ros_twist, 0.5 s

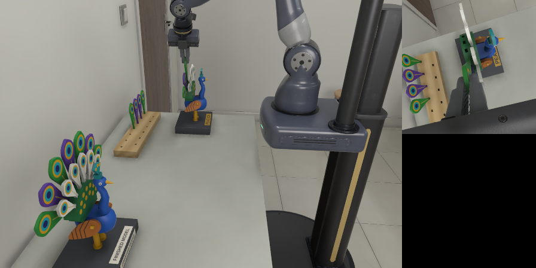R 465 -160 1075, 0 -38 -93, -100 0 0, 5. Base. Camera 297 1065 1392, 8 -88 -46, -100 -9 0

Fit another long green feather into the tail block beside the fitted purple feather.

twist: {linear: {x: 0.000, y: -0.013, z: -0.033}, angular: {x: 0.00, y: 0.00, z: 0.00}}
gripper: {position: 0.006}
cmd_vel: {linear: {x: 0.000, y: 0.000}, angular: {z: 0.000}}
